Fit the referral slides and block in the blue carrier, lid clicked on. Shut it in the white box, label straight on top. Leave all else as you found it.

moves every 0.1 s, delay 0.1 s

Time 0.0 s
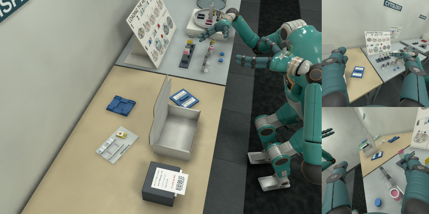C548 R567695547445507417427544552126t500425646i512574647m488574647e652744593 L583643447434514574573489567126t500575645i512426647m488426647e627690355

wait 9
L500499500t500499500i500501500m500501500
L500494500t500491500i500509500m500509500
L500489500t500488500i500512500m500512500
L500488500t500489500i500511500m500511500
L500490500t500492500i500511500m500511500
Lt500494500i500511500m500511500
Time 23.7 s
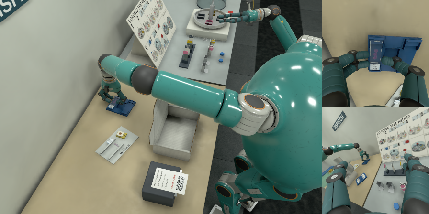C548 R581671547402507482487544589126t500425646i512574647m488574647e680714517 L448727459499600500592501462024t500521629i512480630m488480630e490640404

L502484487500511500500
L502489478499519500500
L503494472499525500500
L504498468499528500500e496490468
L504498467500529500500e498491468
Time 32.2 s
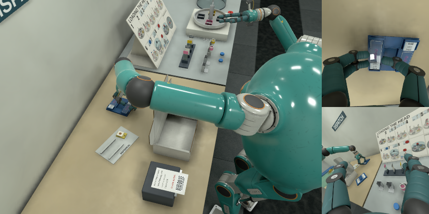C548 R581671547402507482487544589126t500425646i512574647m488574647e680714517 L464726452499600498407500537024t500521630i512480631m488480631e488637389

L497489483500480500500
L496494479501474500500
L497497476501471499500
L497497476500470499500e502494479
L496497476500470500500e503492481
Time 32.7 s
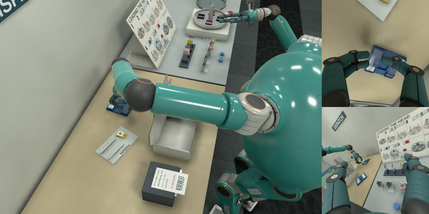C548 R581671547402507482487544589126t500425646i512574647m488574647e680714517 L463721443499600499400499499023t500520630i512480631m488480631e488633379

L496497477500471500500e503493482
L497497477501471500500
L497497476501471500500
L497498476500471499500
L496497477500471499500
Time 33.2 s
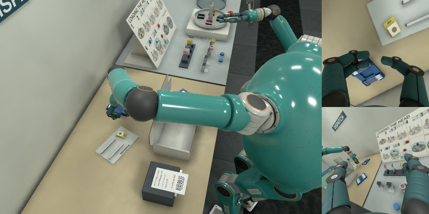C548 R581671547402507482487544589126t500425646i512574647m488574647e680714517 L462719431499600500415499447023t500520630i512480631m488480631e490630368

L497498478500472500500e505496482
L497499478500473500500e505496484
L497499481501476500500
L497501484501479500500
L498506487500484500500
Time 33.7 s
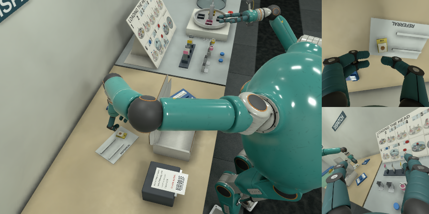C548 R581671547402507482487544589126t500425646i512574647m488574647e680714517 L460718419500600500451500413023t500520630i512480631m488480631e493629359

L499511490500489500500
L499509495500494500500
hold
L500500500
hold
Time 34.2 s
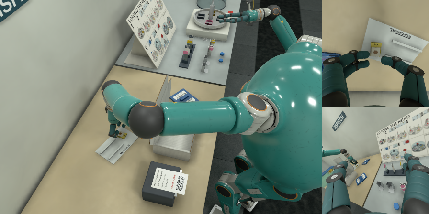C548 R581671547402507482487544589126t500425646i512574647m488574647e680714517 L460721415500600500468500405023t500520630i512480631m488480631e493630356

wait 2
L501506500
L501512499500501500500
L501513499500502499500
L500510500
L500509500
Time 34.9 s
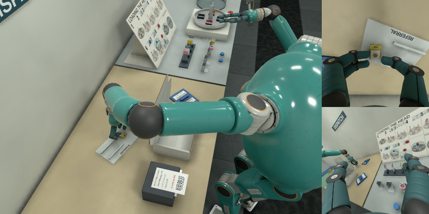C548 R581671547402507482487544589126t500425646i512574647m488574647e680714517 L460725414500600500466500406023t500520630i512480631m488480631e492632357

L500507500
L500504500
hold
hold
Lt500496500i500504500m500504500
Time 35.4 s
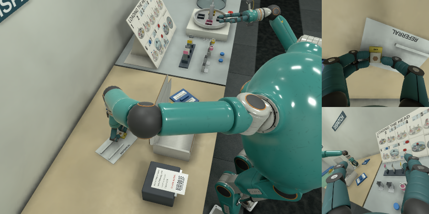C548 R581671547402507482487544589126t500425646i512574647m488574647e680714517 L460728415500600500466500406023t500520630i512480631m488480631e492633358

Lt500495500i500505500m500505500
Li500505500m500505500
Lt500500499i500501499m500501499
Lt500498497i500502498m500502498
Lt500496497i500503498m500503498
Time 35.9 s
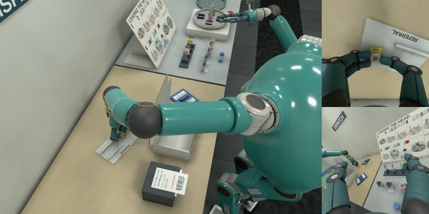C548 R581671547402507482487544589126t500425646i512574647m488574647e680714517 L460728414500600500466500406017t500518630i512483631m488483631e492633358

hold
Lt500495498i500504499
Lm500504499
hold
hold
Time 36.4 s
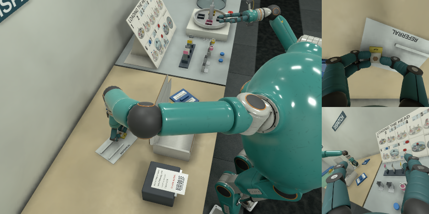C548 R581671547402507482487544589126t500425646i512574647m488574647e680714517 L460728414501600500466500406017t500517629i512483631m488483631e492633358

L500495500
L500490501500499500500
L500487506500494500500e501493504
L499487512500488500500
L498491519500480500500
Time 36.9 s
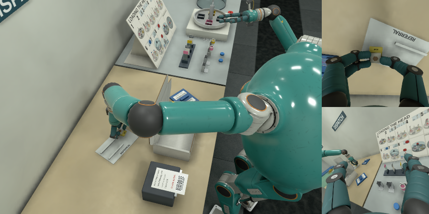C548 R581671547402507482487544589126t500425646i512574647m488574647e680714517 L460724416500600500472500404017t500517629i512484631m488483631e492631358

L497496523500475500500
L498499525500473500500
L498499526500473500500
L498499526500473500500e497497527
L498499526501473500500e498497526
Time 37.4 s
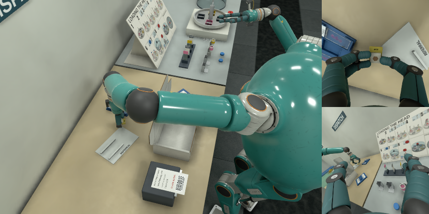C548 R581671547402507482487544589126t500425646i512574647m488574647e680714517 L458722429500600500518500402017t500517629i512484631m488483631e490630368

L497499525501473500500e499498524
L497500525500472500500
L497499525500472500500
L498499525501473500500
L498499524501474500500
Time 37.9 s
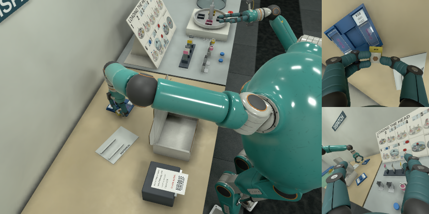C548 R581671547402507482487544589126t500425646i512574647m488574647e680714517 L457722442500600500564500423017t500517629i512484631m488483631e489630382

L498500523500475500500e503500525
L498501519500479500500
L499501517501483500500
L499505513501485500500
L498508511500487500500
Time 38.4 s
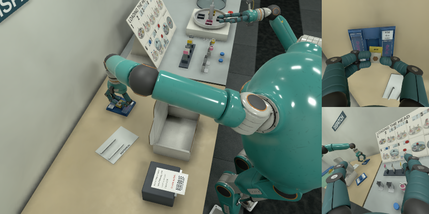C548 R581671547402507482487544589126t500425646i512574647m488574647e680714517 L456722453500600500589500454017t500517629i512483631m488483631e490631394

L499507507500492500500
hold
hold
hold
hold
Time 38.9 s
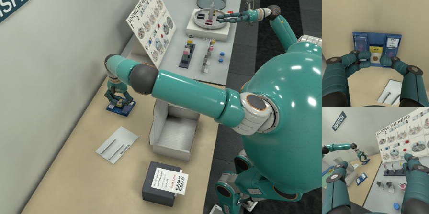C548 R581671547402507482487544589126t500425646i512574647m488574647e680714517 L455724455500600500593500462017t500517629i512484631m488483631e490633397

hold
L501505500497501502500t500492497i500507497m500506497
L502509500495501504500t500491496i500508496m500508496
L502510500496501503500e500506506
L500507500t500490495e498508500
L499505499t500491495
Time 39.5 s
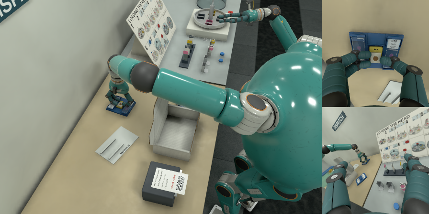C548 R581671547402507482487544589126t500425646i512574647m488574647e680714517 L456727455496600495592502461017t500517630i512484631m488484631e490634400

Lt500493496i500505497m500505497
Lt500498499i500502499m500502499
Lt500501500i500499500m500499500
Lt500502500i500498500m500498500
Lt500503500i500497500m500497500
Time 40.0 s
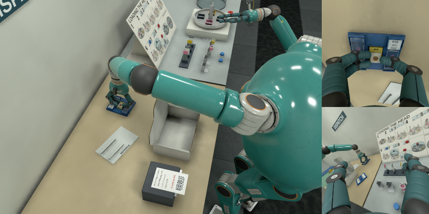C548 R581671547402507482487544589126t500425646i512574647m488574647e680714517 L456728455496600495592502461017t500518630i512484630m488484631e490635399

Lm500498500
hold
Lt500502500
Lt500502501
Lt500502501
hold
L500499500
L500495500
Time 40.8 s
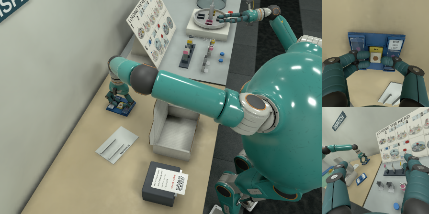C548 R581671547402507482487544589126t500425646i512574647m488574647e680714517 L456728455496600495592502461022t500521630i512481631m488481631e490635399

L501490501t500500499
L507485503500500501500t500497498i500502499m500502499
L517483506500502501500t500494497i500503498m500504498
L534487512501504501500t500499500i500501500m500501500
L548492518501506501500m500499501e508480505
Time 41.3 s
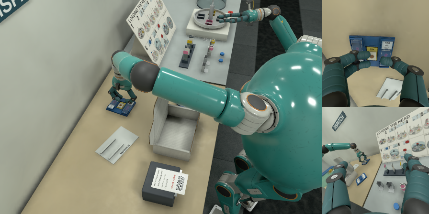C548 R581671547402507482487544589126t500425646i512574647m488574647e680714517 L461722457495600496591503459018t500518628i512483629m488483629e491631398

L556496522500507501500e510483516
L557497523499508500500e511486519
L558499521499509499500e511490521
L557496519499509498500e512490521
L558497514498510497500e512492521
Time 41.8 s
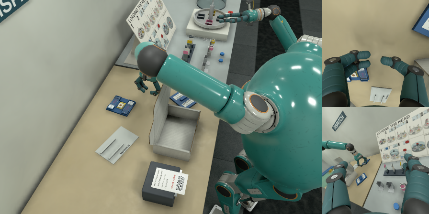C548 R581671547402507482487544589126t500425646i512574647m488574647e680714517 L490720468493600496584504446020t500519629i512482630m488482631e496623405

L558496511499511496500e512490517
L558496504501512496500
L556498496502513496500
L546500492503511497500
L535502492503509498500
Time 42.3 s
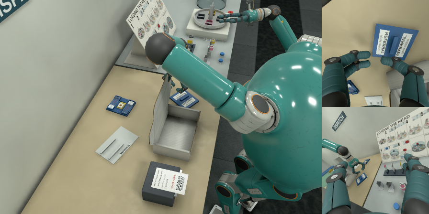C548 R581671547402507482487544589126t500425646i512574647m488574647e680714517 L520718471498600498571500430020t500519629i512482630m488482631e501618413

L520508494501505498500
L508512497500502499500
L502509499
hold
hold
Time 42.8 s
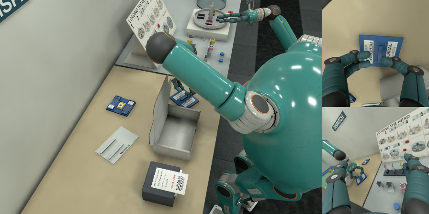C548 R581671547402507482487544589126t500425646i512574647m488574647e680714517 L528722469500600500566500425020t500519629i512482630m488482631e502618415

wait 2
L501506496e500500500
L502511492501501499500e500501500
L502512492e500502501
L501510496e499504502
L501510498
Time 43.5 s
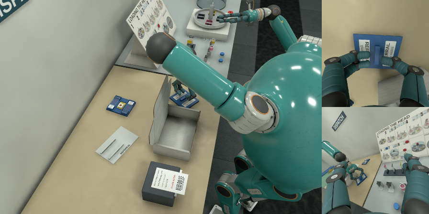C548 R581671547402507482487544589126t500425646i512574647m488574647e680714517 L528725467500600501566500425020t500519629i512482630m488482631e502618415

L501509499
hold
L500502500
hold
Lt500495500i500505500m500505500
hold
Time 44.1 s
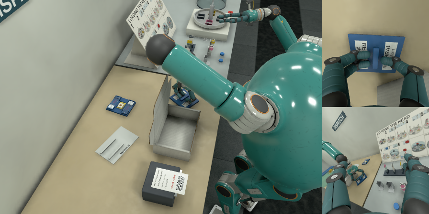C548 R581671547402507482487544589126t500425646i512574647m488574647e680714517 L529729466500600500566500425020t500519629i512482630m488482631e501621416

Lt500495500i500505500m500505500
Lt500497500i500505500m500505500
Lt500497500i500505500m500505500
Lt500500499i500501499m500501499
Lt500497497i500502498m500503498
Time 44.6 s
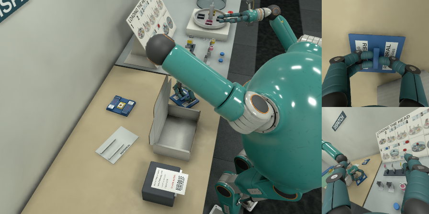C548 R581671547402507482487544589126t500425646i512574647m488574647e680714517 L529729466500600501566500425009t500514630i512488631m488489631e501621416

Lt500493495i500505497m500505496
Lt500492495m500506496
Lt500492496i500507497m500507497
hold
hold
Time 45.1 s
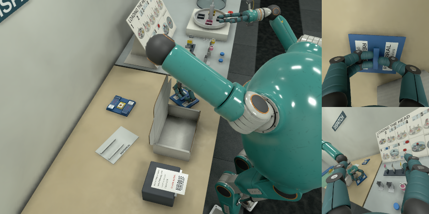C548 R581671547402507482487544589126t500425646i512574647m488574647e680714517 L529729466500600501566500425007t500513628i512489630m488489630e501621416

L500494500
L499488501500499501500
L490483508500497503500
L479482516500494505500
L465484524500488507500
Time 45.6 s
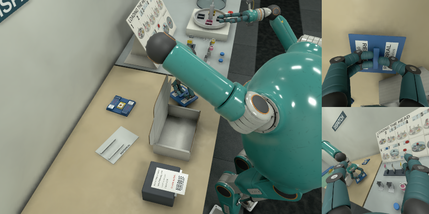C548 R581671547402507482487544589126t500425646i512574647m488574647e680714517 L526723468498600501568502427007t500513628i512489630m488489630e502618415

L454488526500483509500e507498510
L446494515501481508500e501500502
L442499500502480505500e492504489
L440501485502482501500e484507476
L441501477502486498500e480510467
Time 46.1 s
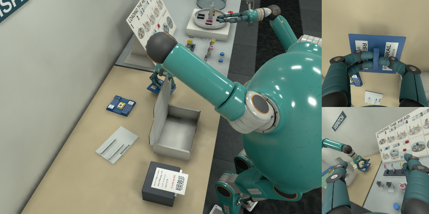C548 R581671547402507482487544589126t500425646i512574647m488574647e680714517 L499720474486599499587511452007t500513628i512489630m488489630e502618415

L443500473502489496500e481510464
L445503469502492495500e483512465
L447501466501497495500
L451499464500501495500
L460498468500502495500
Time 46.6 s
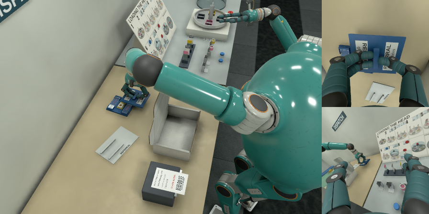C548 R581671547402507482487544589126t500425646i512574647m488574647e680714517 L470720458495600500594505465007t500513628i512489630m488489630e493625397

L470498476500503497500
L482502485
L490507492499501500500e499504498
L496506497499501500500e500501504
L499502499
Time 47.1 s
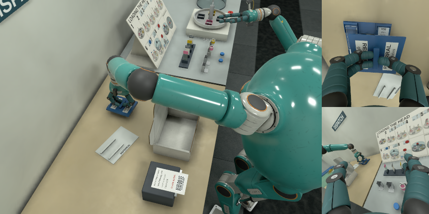C548 R581671547402507482487544589126t500425646i512574647m488574647e680714517 L458721448500600500592500462007t500513628i512489630m488489630e489630388

hold
hold
hold
hold
L497503509501500500500
L495505516502500500500
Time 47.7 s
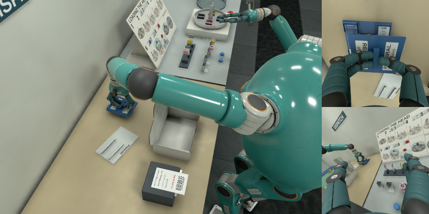C548 R581671547402507482487544589126t500425646i512574647m488574647e680714517 L458721448499600499592500461007t500513628i512489630m488489630e490630389

L494507518502500500500
L495508515
L497508510501500501500
L499509504
L500509500
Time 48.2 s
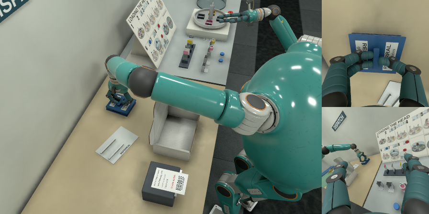C548 R581671547402507482487544589126t500425646i512574647m488574647e680714517 L456725456499600502592502461007t500513628i512489630m488489630e489634395

L500509499
L500510500
L500513500
L500516499
L500519499
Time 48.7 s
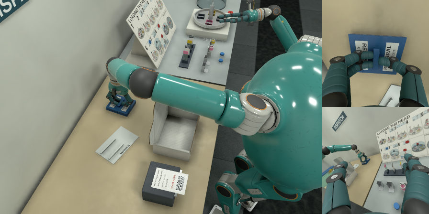C548 R581671547402507482487544589126t500425646i512574647m488574647e680714517 L456727456498600503592503462007t500514627i512489629m488489629e489636396

hold
L501516499
L501510499
L501502499e501496503
L501497499e501495501
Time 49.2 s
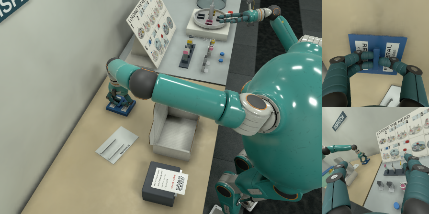C548 R581671547402507482487544589126t500425646i512574647m488574647e680714517 L456728456498600503592503462007t500514626i512490629m488490628e489636396

L501492499e501494497
L501489498t500492496i500507497m500508497
L502489495
L503491490
L505495485
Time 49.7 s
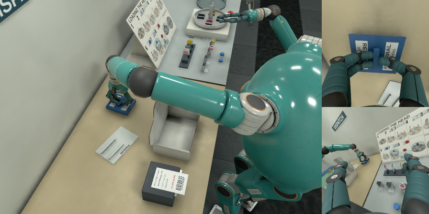C548 R581671547402507482487544589126t500425646i512574647m488574647e680714517 L456724455498600502592502461007t500513629i512489630m488490630e489633394

L505497484
L505498487
L503499492
hold
L500500500
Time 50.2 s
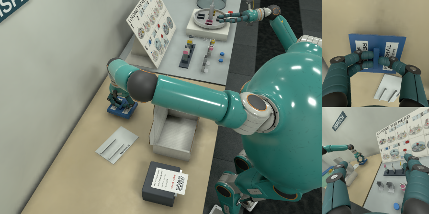C548 R581671547402507482487544589126t500425646i512574647m488574647e680714517 L458722448498600502592502461007t500513629i512489630m488490630e489630387

hold
hold
L499493513
L498485528
L498478541e506499535
L497476546e509500542
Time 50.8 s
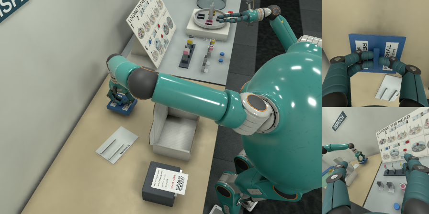C548 R581671547402507482487544589126t500425646i512574647m488574647e680714517 L458719454499600502592502461007t500513629i512489630m488490630e490630391

L498476544
L498481536
L498486526
L499491517
L500495508
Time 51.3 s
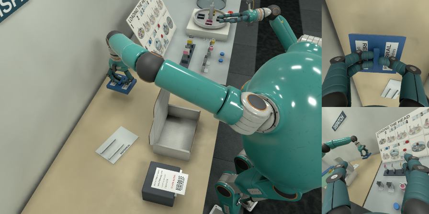C548 R581671547402507482487544589126t500425646i512574647m488574647e680714517 L456708474499600502592502461007t500513629i512489630m488490630e494632410

L500498503
hold
hold
B499500501
B491501509
Lt500491495i500506497m500508495 B476502524
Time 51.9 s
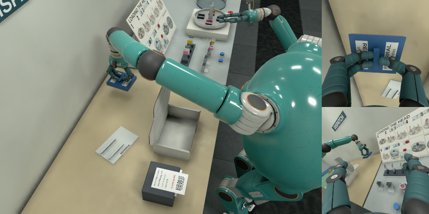C548 R581671547402507482487544589126t500425646i512574647m488574647e680714517 L456707476498600502592502461007t500513629i512489630m488490630e495633412

B461503540
B450503549
B447503552
B452503548
B464502537
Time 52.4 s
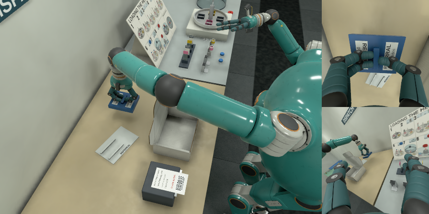C548 R577671526405507468474543586126t500425646i512574647m488574647e680714511 L464707438498600502597502475007t500513629i512489630m488490630e511633381

B480501521
hold
hold
hold
hold
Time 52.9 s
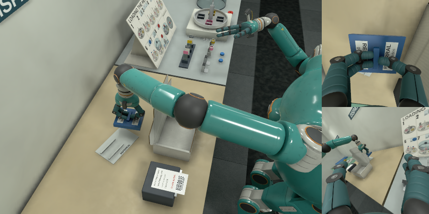C548 R576671516408507462468544584126t500425646i512574647m488574647e680714508 L470707420498600502598502482007t500513629i512489630m488490630e521633366

hold
hold
hold
hold
hold
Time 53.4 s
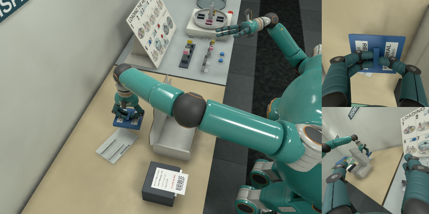C548 R576671516408507462468544584126t500425646i512574647m488574647e680714508 L470707420498600502598502482007t500513629i512489630m488490630e521633366

L501482500498506500500
L501464500496513501500
L501448500495519502500
L501442498494522501500e511477510
L501439494494524501500
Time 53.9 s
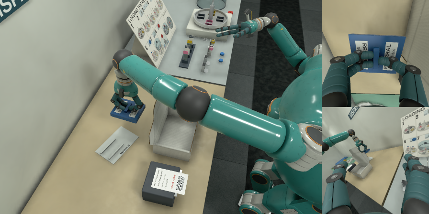C548 R577671516408507462468544584126t500425646i512574647m488574647e680714508 L470691420496600497592502462007t500513629i512489630m488490630e523628367

L502442488493526500500
L505450479493527499500
L509456474494527498500
L514462471494527497500e508476475
L519468470494527496500e509477470
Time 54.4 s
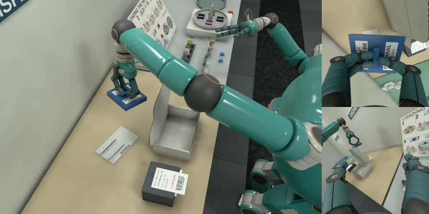C548 R576671516408507462468544584126t500425646i512574647m488574647e680714508 L473663410494599488564495423007t500513629i512489630m488490630e527616365

L525474471495528496500e508480464
L531479473496528495500e508483461
L539486477497529495500e508487459
L545492482497529494500t500491494i500506498e508491462
L547501487498528494500e507496467
